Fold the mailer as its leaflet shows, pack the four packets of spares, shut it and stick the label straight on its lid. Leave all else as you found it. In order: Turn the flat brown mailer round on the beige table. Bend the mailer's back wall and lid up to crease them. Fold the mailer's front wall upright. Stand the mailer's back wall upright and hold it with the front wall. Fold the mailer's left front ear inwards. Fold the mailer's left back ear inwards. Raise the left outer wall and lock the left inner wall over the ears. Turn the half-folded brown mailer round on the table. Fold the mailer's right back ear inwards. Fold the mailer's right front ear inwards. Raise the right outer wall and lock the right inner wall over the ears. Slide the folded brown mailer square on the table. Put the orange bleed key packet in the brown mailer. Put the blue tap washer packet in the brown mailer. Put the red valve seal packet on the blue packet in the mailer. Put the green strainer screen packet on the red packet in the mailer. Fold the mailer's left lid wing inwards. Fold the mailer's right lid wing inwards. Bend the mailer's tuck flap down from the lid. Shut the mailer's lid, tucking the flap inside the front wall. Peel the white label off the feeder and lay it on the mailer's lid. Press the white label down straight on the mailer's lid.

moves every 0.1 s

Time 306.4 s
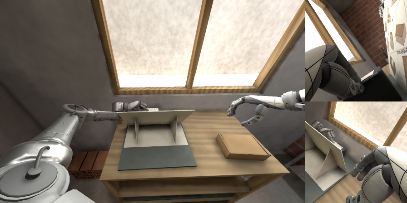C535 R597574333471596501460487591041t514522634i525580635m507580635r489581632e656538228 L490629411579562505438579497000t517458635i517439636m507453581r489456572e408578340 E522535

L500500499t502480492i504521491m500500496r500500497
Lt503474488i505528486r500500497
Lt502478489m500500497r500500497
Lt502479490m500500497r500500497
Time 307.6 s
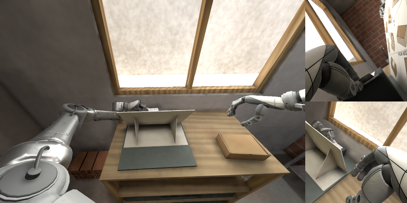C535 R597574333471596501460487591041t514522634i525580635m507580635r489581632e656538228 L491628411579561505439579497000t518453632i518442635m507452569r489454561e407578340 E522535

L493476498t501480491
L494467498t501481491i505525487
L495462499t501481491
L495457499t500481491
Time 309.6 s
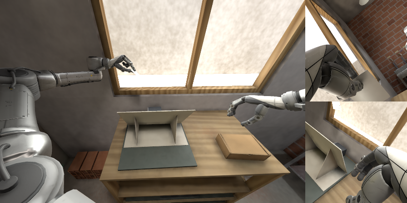C535 R597574333471596501460487591041t514522634i525580635m507580635r489581632e656538228 L473546410578562505438579497000t518452632i518442635m507451568r489454560e388533329 E522535

Lt499481491
Lt499481491 B500498501
Lt499481491i505525486 B500493502
Lt499481491 B500485505
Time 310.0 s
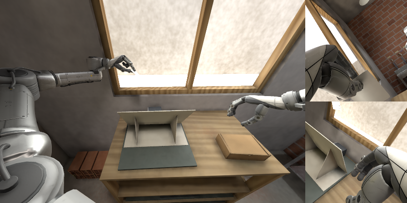C535 R597574333471596501460487591041t514522634i525580635m507580635r489581632e657538228 L473546410579562505439579497000t518453632i518442635m507451568r489454560e388533329 E522535

Lt499481491 B501476508
Lt499481492 B501467511
Lt499481492 B501460513
Lt499481492 B501453516
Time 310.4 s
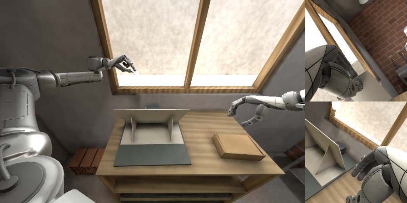C535 R598574333471596501460487591041t514522634i525580635m507580635r489581632e657538228 L474546409579562505438579497000t518453632i518443634m507451568r489454560e388533329 E522535

Lt499481492 B502447518
Lt499481492 B502441520
Lt499481491 B502436522
Lt499481491 B502433523
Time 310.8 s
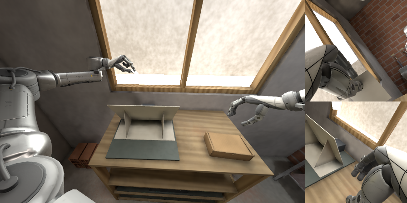C535 R597574333471596501460487591041t514522634i525580635m507580635r489581632e660538228 L473546410579562505439579497000t518453633i518443634m507451568r489454560e391533326 E522535

Lt499481491 B502429524
Lt499481492 B502427524
Lt499481492 B503425525
Lt499481492 B503425525
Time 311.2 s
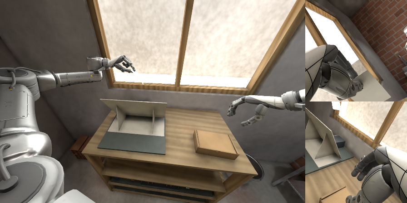C535 R597574333471596501460487591041t514522634i525580635m507580635r489581632e660538229 L473546410579562505438579497000t518453632i518443634m507451568r489454560e391533327 E522535

Lt499481492 B503425525
Lt499481491 B502427525
Lt499481491i505525486 B502430524
Lt499481491 B502434523
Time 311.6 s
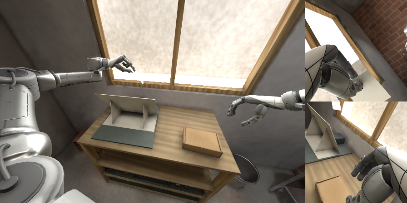C535 R597574333471596501460487591041t514522634i525580635m507580635r489581632e659538229 L473546410579562505438579497000t518453632i518443634m507451568r489454560e390533327 E522535

Lt498481492 B502438521
Lt498481492 B502443519
Lt498481492 B502449517
Lt498481492 B502455515
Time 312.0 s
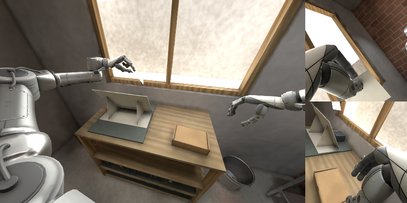C535 R597574333471596501460487591041t514522634i525580635m507580635r489581632e656538229 L473546410578562505438579497000t518453633i518443634m507451568r489454560e387533329 E522535

Lt498481491 B501463513
Lt498481491 B500471510
Lt498481491i505526486 B500479507
Lt498481492 B500487504
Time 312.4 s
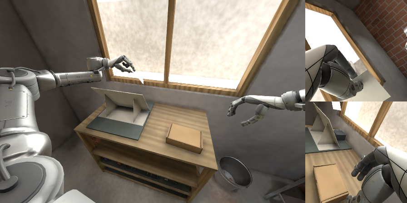C535 R597574333471596501460487591041t514522634i525580635m507580635r489581632e655538229 L473546410578562505438579497000t518453632i518443634m507451568r489454560e387533329 E522535

Lt498481492
Lt498481492
Lt498481492
Lt498481491
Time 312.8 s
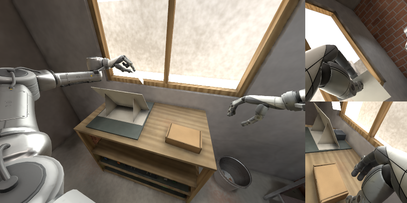C535 R597574333471596501460487591041t514522634i525580635m507580635r489581632e656538228 L473546410579562505438579497000t518453632i518443634m507451568r489454560e388533329 E522535

Lt498481491
Lt498481492
Lt498481492
Lt498481492
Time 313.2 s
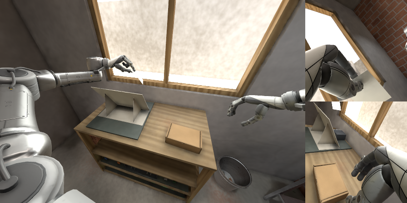C535 R597574333471596501460487591041t514522634i525580635m507580635r489581632e656538228 L473546410579562505438579497000t518453632i518443634m507451568r489454560e388533329 E522535

Lt498481492
Lt498481492
Lt498481492
Lt498481492 E488507
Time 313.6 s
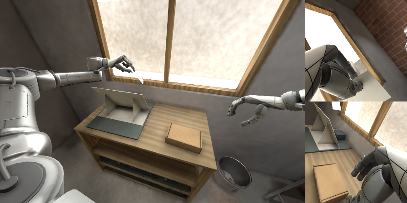C535 R597574333471596501460487591041t514522634i525580635m507580635r489581632e656538228 L473546410579562505438579497000t518453633i518443634m507451568r489454560e388533329 E522535

Lt498481492 E463523
Lt498481492 E435540
Lt498481492 E419550
Lt498481492 E426546
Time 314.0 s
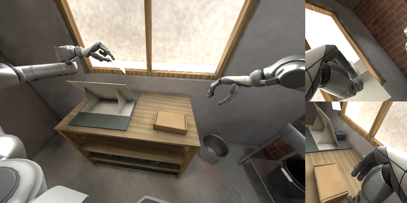C540 R580572348471596497446487583041t514522634i525580635m507580635r489581632e654536254 L445544404577562517440579487000t518453633i518443634m507451568r489454560e374531311 E513540

Lt504483492
Li505525486
Lt504484492
Lt503485492i505524486
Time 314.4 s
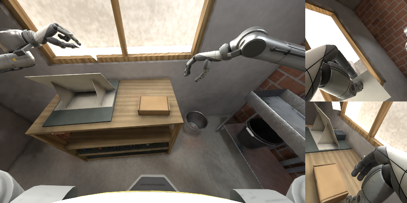C548 R554570363473596491430487570041t514522634i525580635m507580635r489581632e646534287 L410542390572562533444579475000t518453632i518443634m507451568r489454560e360529284 E501548

Li505523487
Lt503485492i505522487
Li505521488
R498505500501498499500 L507501497501498500500
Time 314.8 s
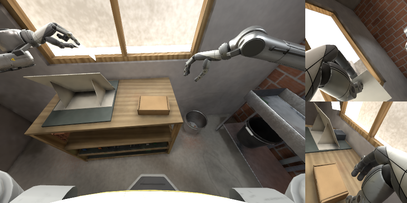C548 R553570363473596491430487570041t514522634i525580635m507580635r489581632e646534287 L410542390571562533444579475000t518454631i518444633m507451568r489454560e360529284 E501548

R489521506502493496500 L525507492503492498500t503484494i505522488
R480538511503489492500 L542512486505487497500
R475546513504486491500 L550515483506484497500i505523488
R476543512504486491500 L548515483506485497500t503483494
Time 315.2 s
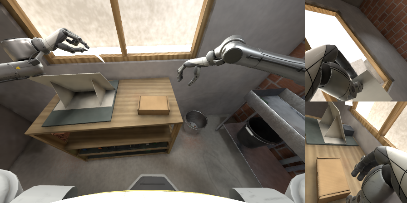C548 R547583367483598491420491559041t514522634i525580635m507580635r489581632e640541297 L424546387567557547451582471000t518454631i518443633m507451568r489454560e356530274 E501548

R481535510504489493500 L539514485504488498500i505524487
R486527507503492494500 L529512489503491498500e496519495
R488524505503493495500 L525510492503492499500
R488522505503493495500 L523510492503493499500i505525487
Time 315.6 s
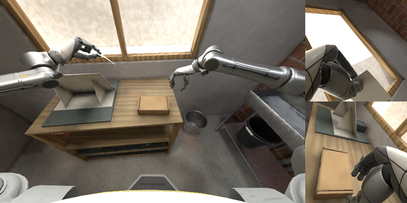C548 R540596371493599493412497547041t514522634i525580635m507580635r489581632e633548306 L437551383561552560458585469000t518453632i518443634m507451568r489454560e353538270 E501548

R490519505502494496500 L520510491502494499500t497482493i505526487
R492515504502495497500 L519508491502496500500t497482492i505526486
R493514503502496497500 L518507492502496500500t497481492
R493515503502496497500e489504510 L515508494501495500500t497481492
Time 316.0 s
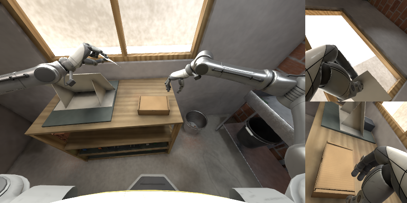C548 R536604373499600495408501540041t514522634i525580635m507580635r489581632e628552311 L445555380558549565461587469000t518453632i518443634m507452568r489454560e353539271 E501548

R492514504502495497500e487506511 L514508495501495500500t497481492
R492515504502495497500e488506510 L519511494502494499500t497481492
R492515504502495497500e487507510 L530519491504491498500t497481492
R493514503502496497500e488507509 L540529487504488498500t497482492
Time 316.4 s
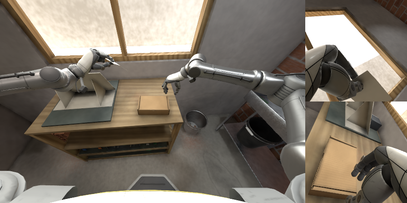C548 R533610376504600497406504533041t514522634i525580635m507580635r489581632e624554315 L453560378552545572467589468000t518453632i518443634m507452568r489454560e356536277 E501548

R496507501e493504505 L544534486504487498500t497482492
Re497502502 L544537486504487498500t497481492
L543538487505487498500t497482492
R501499499 L542538487505487498500t497482492
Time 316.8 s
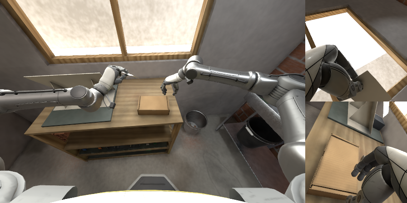C548 R532612376505600499405505532041t514522634i525580635m507580635r489581632e622555316 L470575373539539583476592468000t518453632i518443634m507452568r489454560e364553293 E501548

L541537487505488498500t497482492
L540537488505488498500t497482492
L540538488505488498500t497482492
L540538488504488498500t497482492
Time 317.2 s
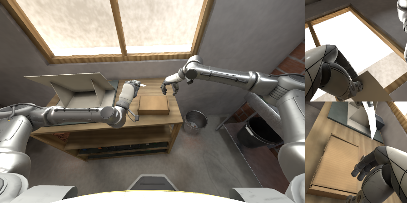C548 R532612376505600499405505532041t514522634i525580635m507580635r489581632e622555316 L486591369525532591484594471000t518453632i518443634m507452568r489454560e382582304 E501548

L540537488504488497500t497482492
L540537488505487497500t497482492
L540537488505488498500t497482492
L534531490504490498500t497482492
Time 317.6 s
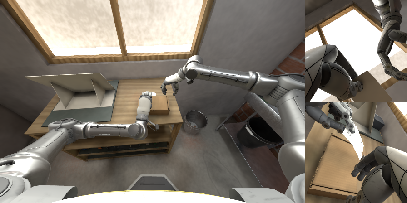C548 R532612376505600499405505532041t514522634i525580635m507580635r489581632e622555316 L501606365509526596492596475000t518453632i518443634m507452568r489454560e405608304 E501548

L519517494502494499500t497482492
L506506497t497482492
L499500499t497482492
Lt497482492
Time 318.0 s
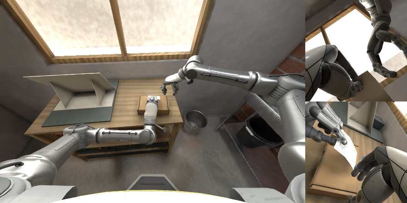C548 R532612376505600499405505532041t514522634i525580635m507580635r489581632e622555316 L506611363504524597494597476000t518453632i518443634m507452568r489454560e413614302 E501548

Lt497482492
Lt497482492
R499499499 Lt497482492
R498498498 Lt497482492
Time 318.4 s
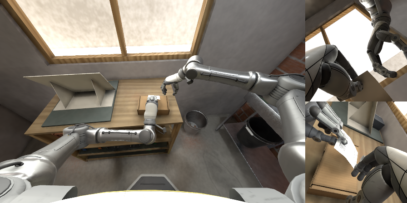C548 R532612376505600499405505532041t514522634i525580635m507580635r489581632e622555316 L506611363504524597494597476000t518453632i518443634m507452568r489454560e413614302 E501548

Lt497482492
Lt497482492
Lt496482492
R499500499 Lt496482492
R493503501 L499504505502498498500t496482492i505526485e505500502
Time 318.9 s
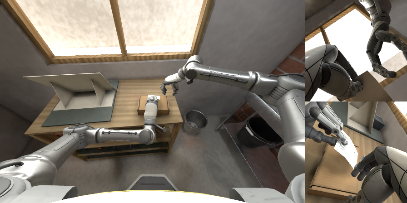C548 R531612376505600499405505532041t514522634i525580635m507580635r489581632e622555316 L506611364504524597494597476000t518453632i518443634m507452568r489454560e413614302 E501548

R484507503 L499510512503496496500t496482492
R480508504 L499514513502496495500t496482492
R481508503 L499514508499497497500t496482492
R488504501 L499513500497499499500t496482492
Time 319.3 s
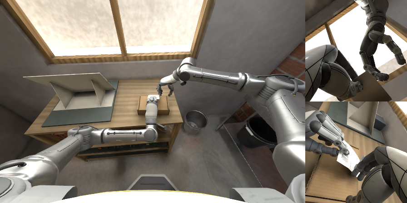C548 R524616378505600498405505532041t514522634i525580635m507580635r489581632e616558319 L506617368500523597500597477000t518454632i518443634m507452568r489454560e417616301 E501548

L499512493496500499500t496482492
L500512490495500500500t496482492
L500512491495500500500t496482492
L500512492495500500500t496482492
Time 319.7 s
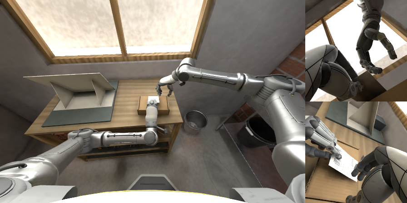C548 R524616378505600499405505532041t514522634i525580635m507580635r489581632e615558320 L506622365500529596501596471000t518454632i518443634m507452568r489454560e417619299 E501548

L499511493494500500500t496482492
R499499499 L499507495t496482492i505526485e500499501
Lt496482492e500498503
Lt496482492
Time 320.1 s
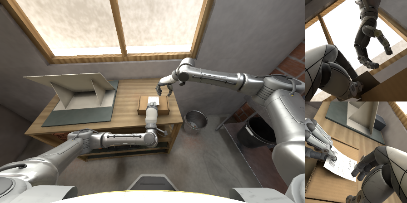C548 R524616378505600499405505532041t514522634i525580635m507580635r489581632e615558320 L506626364500534594501594466000t518454632i519443634m507452568r489454560e417619298 E501548

Lt496482493
Lt496482493
Lt496482492
Lt496482492
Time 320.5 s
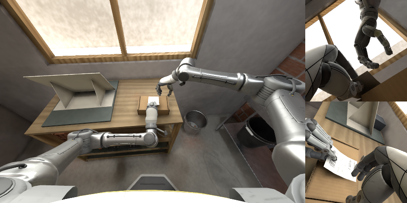C548 R524616378505600499405505532041t514522634i525580635m507580635r489581632e615558320 L506625364500534594501594466000t518454632i519443634m507452568r489454560e417619298 E501548

Lt496482492
L499500499t496482492
Lt496482492
Lt496482492
Lt496482492
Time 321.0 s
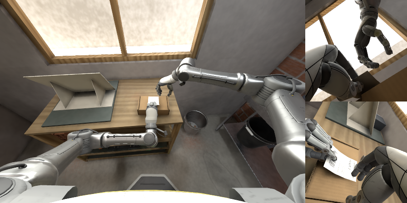C548 R524616378505600499405505532041t514522634i525580635m507580635r489581632e615558320 L506626364500534594501594466000t518454632i519443634m507452568r489454560e417619298 E501548

R496500499 Lt496482492
R487503499 L499499500t496482492
R479505499 Lt496482492
R475505499500499500500 Lt496482493
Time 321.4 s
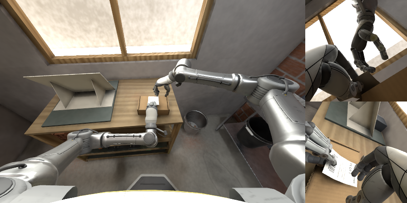C548 R519617378505600498405505532041t514522634i525580635m507580635r489581632e612559322 L505626364500534594501594466000t518454632i519443634m507452568r489454560e417619298 E501548

R477506499 Lt496482493
R481508499 Lt496482492
R488510499 Lt496482492
R494512499 Lt496482492
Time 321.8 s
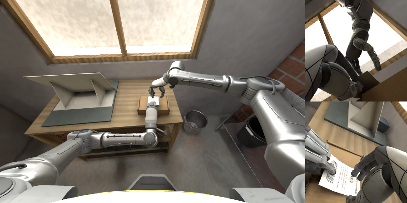C548 R512621378505600498405505531041t514522634i525580635m507580635r489581632e606562324 L505626364500534594501594466000t518454632i519443634m507452568r489454560e417619298 E501548

R498513498 Lt496482492
R500512498 Lt496482492
R500510499 Lt496482492
R500509499 Lt496482493
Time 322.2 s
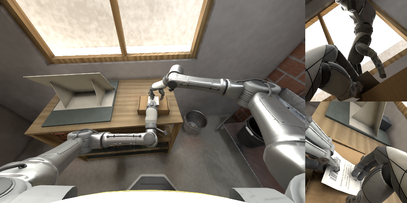C548 R511627378505600498405505531041t514522634i525580635m507580635r489581632e606566324 L505626364500534594501594466000t518454632i519443634m507452568r489454560e417619298 E501548

R500508499 Lt496482493
R500506499 Lt496482492
R501506499 Lt496482492
Lt496482492
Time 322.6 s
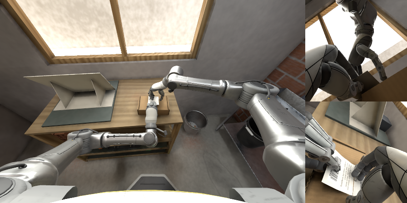C548 R511628379504600499405504531041t514522634i525579635m507580635r489581632e605567324 L505626364500534594501594466000t518454633i519444634m507452568r489454560e417619298 E501548

Lt496482492
R501505498 Lt496482492
Ri500502501 Lt496482492
Lt496482492
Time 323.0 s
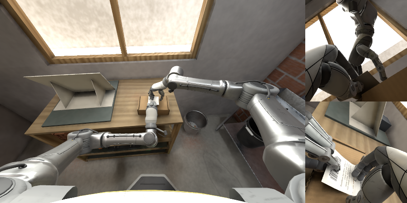C548 R511628379503600499405504531041t514522634i524579635m507579635r489581632e606567324 L505626364500534594501594466000t518454633i519444634m507452568r489454560e417619298 E501548

Lt496482492
Lt497489496i502517492
R501506498i501501501 Lt499498499i500503499
R501507498 Lt500501500i496499500
